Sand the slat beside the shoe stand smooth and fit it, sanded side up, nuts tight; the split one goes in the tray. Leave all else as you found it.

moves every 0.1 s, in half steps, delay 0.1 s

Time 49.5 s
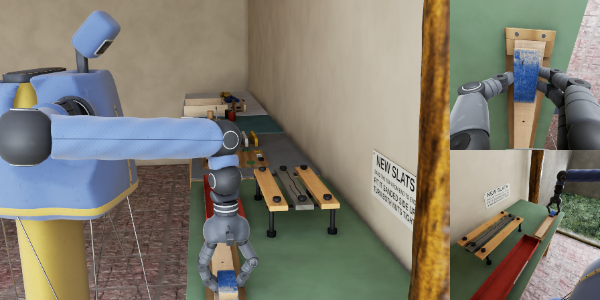C513 R497648532499600501400499495040t500469675i515532677m485532677e398545497

R499514448
R497514476
hold
hold
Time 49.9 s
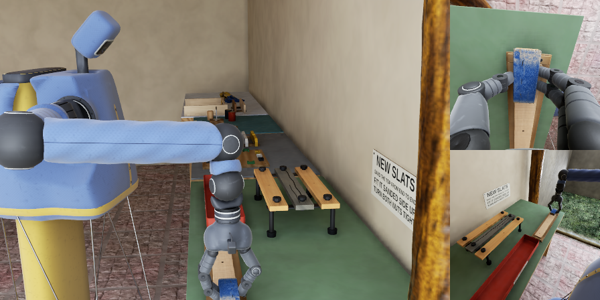C513 R498648523499600500400499495040t500469675i515532677m485532677e396546496

R494514503
R490514532
R489514564
R486514589
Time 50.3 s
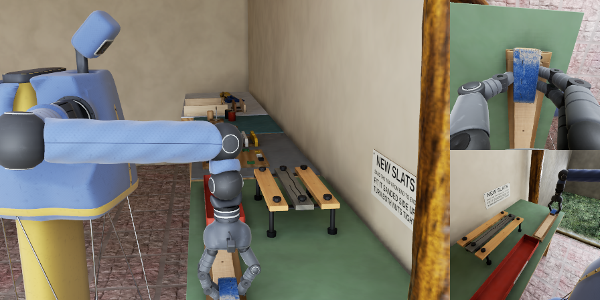C513 R497648526500600500400500495040t500469676i515531677m485532677e396546496

R486514585
R488514526
R488514459
R488514417
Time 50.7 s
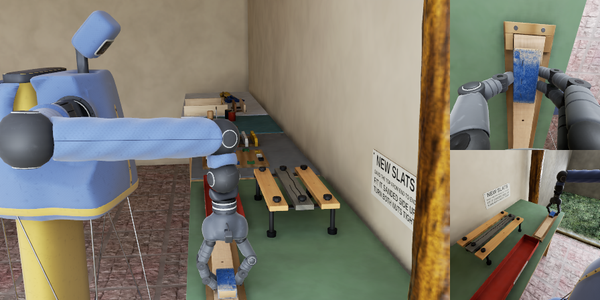C513 R496648536500600499400500494040t500469676i515531677m485531677e399546497

R488514415
R490516473
R490516542
R490516586
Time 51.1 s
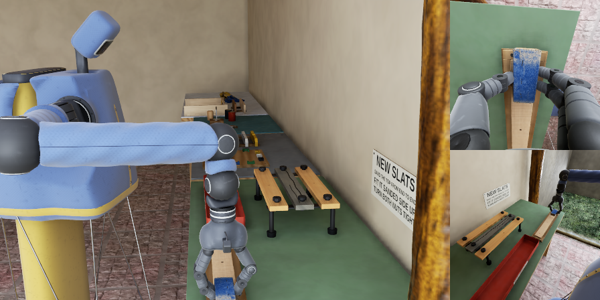C513 R495648526500600500400500495040t500469675i515531677m485532677e394548496

R490514588
R498514531
R505514463
R508514418
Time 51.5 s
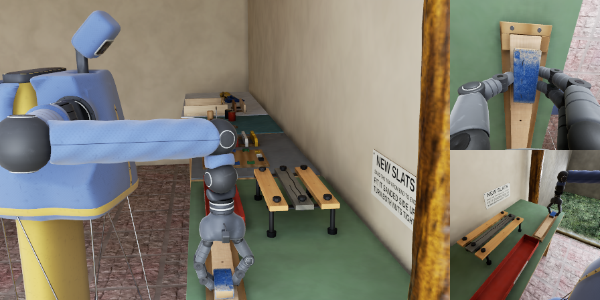C513 R495648536499600499400499494040t500469675i515532677m485532677e397548496

R508514416
R504516471
R497516535
R492514588
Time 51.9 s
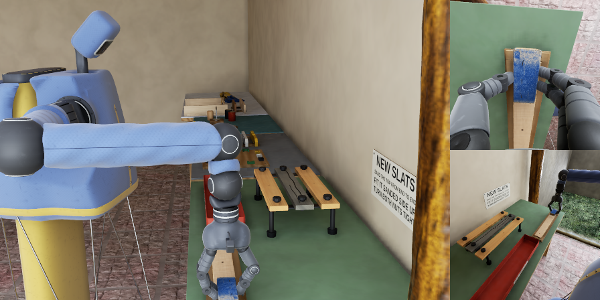C513 R497648525499600500400499495040t500469675i515532677m485532677e396549496

R489514621
R486514631
R486514631
R488514627
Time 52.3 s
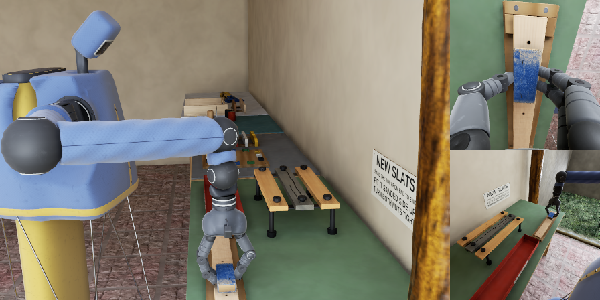C513 R496648547500600499400500494040t500469675i515532677m485532677e402549497

R488514627
R488514629
R488514629
R488514629
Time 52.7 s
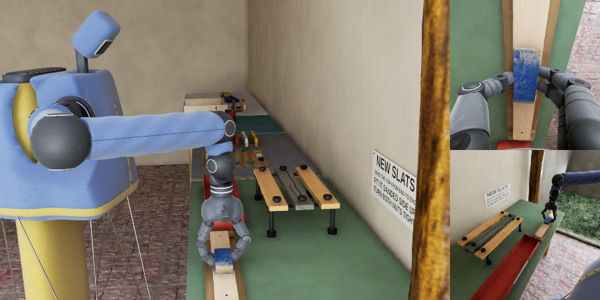C513 R494648572500600499400500494040t500469675i515532677m485532677e415548501

R488514629
R488514631
R488514629
R488514629
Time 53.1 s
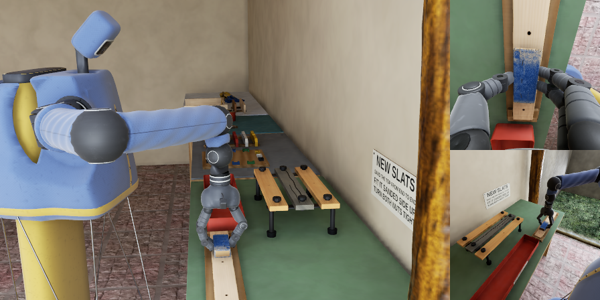C513 R493648597500600499400500494040t500469675i515532677m485532677e433547509

R488514627
R489514611
R492514584
R495514525
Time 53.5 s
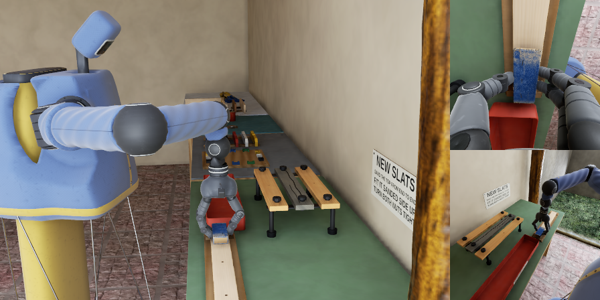C513 R492648619500600499400500494040t500469675i515532677m485532677e452547521

R497512464
R497514411
R499514383
R500514373
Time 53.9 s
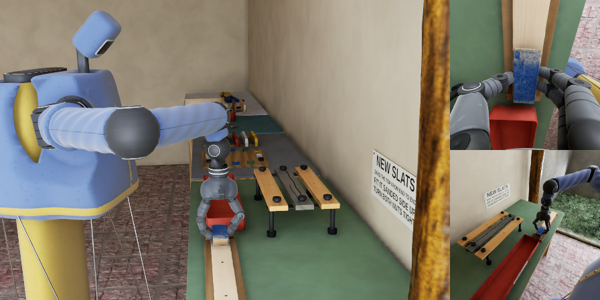C513 R492648611500600500400500494040t500469675i515532677m485532677e448548518

R502514374
R502514374
R500514375
R500514373
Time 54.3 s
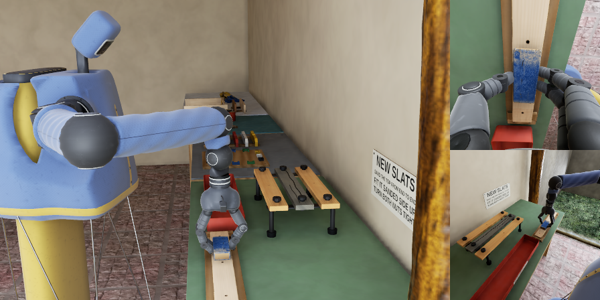C513 R493648587500600501400500494040t500469675i515532677m485532677e427550506

R500514373
R500514373
R500514373
R500514373
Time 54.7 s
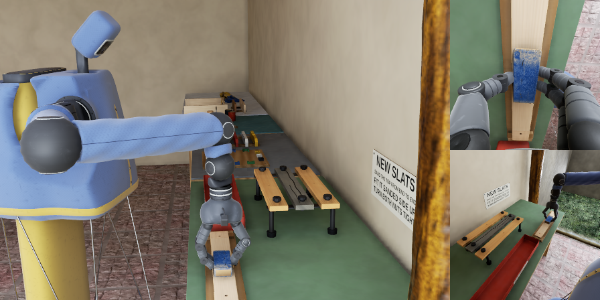C513 R494648562500600501400500494040t500469675i515532677m485532677e410550500

R500514373
R498514375
R499514377
R498514389
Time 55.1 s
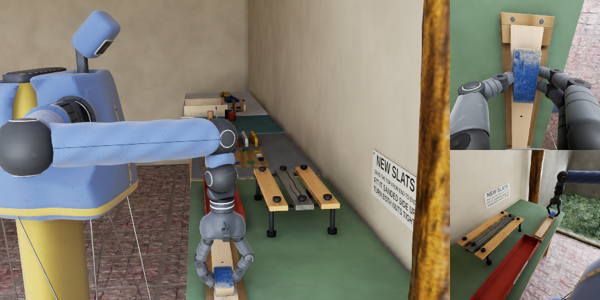C513 R495648537499600501400499494040t500469675i515532677m485532677e398550496

R498514413
R495514448
hold
R495514493
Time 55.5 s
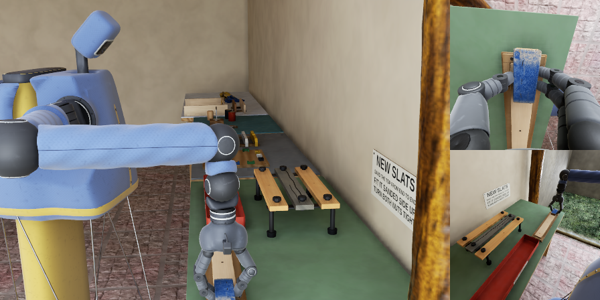C513 R495648522499600501400500494040t500469675i515532677m485532677e393550495

hold
R494514501
R492514525
R490514558
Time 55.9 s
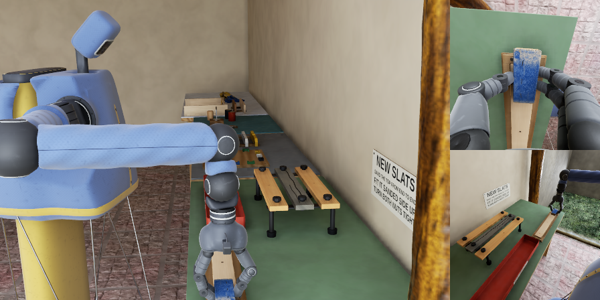C513 R495648523500600500400500495040t500469675i515532677m485532677e393550495

R490514596
R489514619
R488514629
R488514629
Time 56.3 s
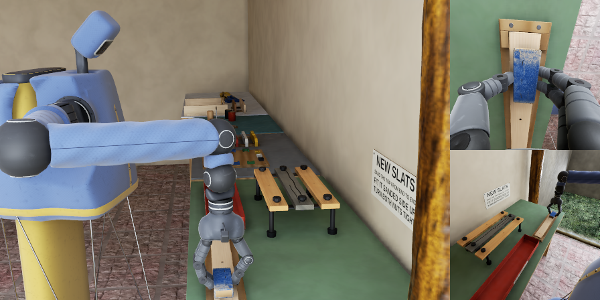C513 R494648541500600499400500495040t500469675i515532677m485532677e398550496

R488514627
R488514627
R488514627
R488514629
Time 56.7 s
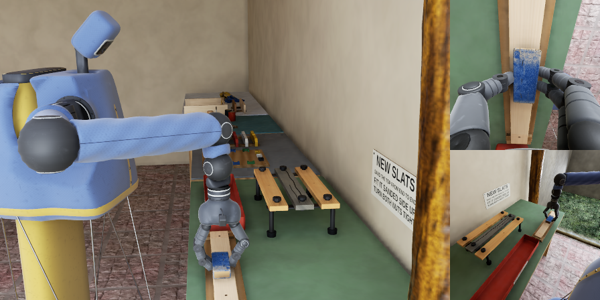C513 R493648566500600499400500494040t500469675i515532677m485532677e409549499

R488514629
R488514629
R488514629
R488514629
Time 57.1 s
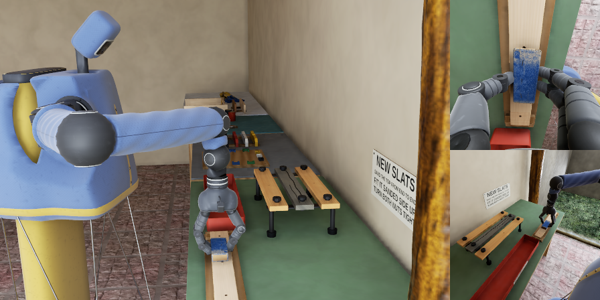C513 R491648591500600499400500494040t500469675i515532677m485532677e426548506

R488514627
R488514625
R490514613
R492514584
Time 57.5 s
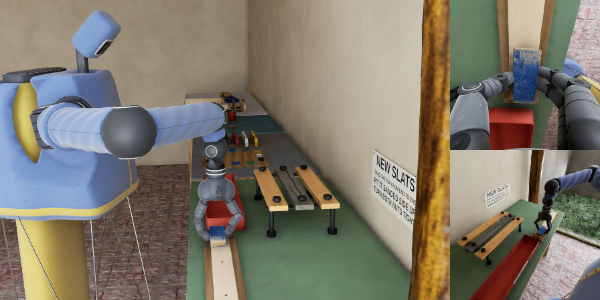C513 R490648615500600499400500494040t500469675i515532677m485532677e446547518

R499514522
R505512463
R509512424
R509514424
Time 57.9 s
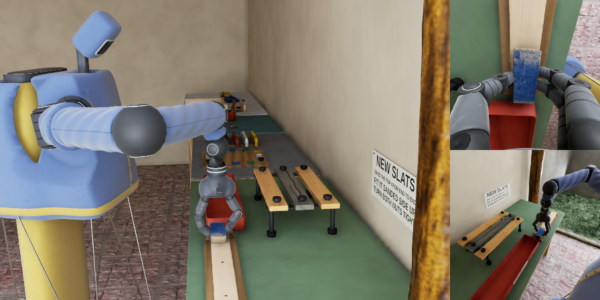C513 R491648617500600500400500494040t500470675i515532677m485532677e451548521

R505514477
R499514538
R495514577
R493514578
